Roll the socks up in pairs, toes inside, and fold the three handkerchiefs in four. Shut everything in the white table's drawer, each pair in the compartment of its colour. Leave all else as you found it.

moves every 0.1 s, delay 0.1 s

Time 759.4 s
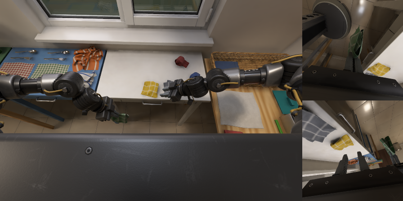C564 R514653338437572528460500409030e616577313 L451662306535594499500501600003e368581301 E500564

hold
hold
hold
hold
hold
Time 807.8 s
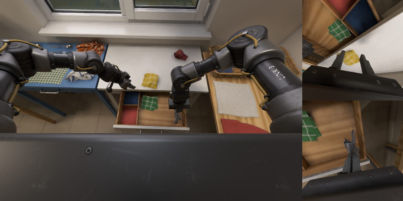C564 R540678319516599495599484498003e575570332 L468665360539588526445500584046e390571322 E500564

R500518501499500492500
R499520501500500491500
R498520500500500492500
R496519499500500493500
R494519500500500494500
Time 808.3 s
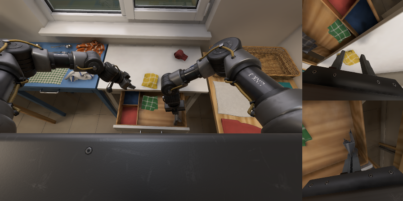C564 R540687319529596493596471497003e563578331 L468665360539588526445500584046e390571322 E500564

R491518500501500494500
R488517500501500496500
R487516500500500497500
R487515501500500497500
R486514501e481517488
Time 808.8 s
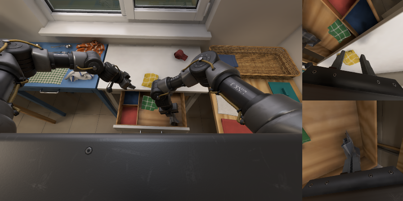C564 R535697319537593493593463497003e549588326 L468665360540588526445500584046e390571322 E500564

R485513499500499498500e482518486
R488510499500499498500
R492507500
R495503500
hold
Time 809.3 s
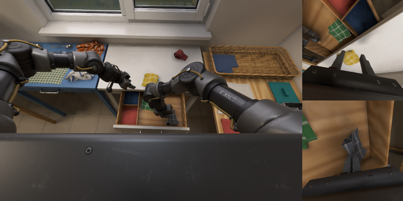C564 R528703319541591493591459497003e540595320 L468665360540588526445500584046e390571322 E500564

R500500500
hold
hold
hold
R497503500
R493506500
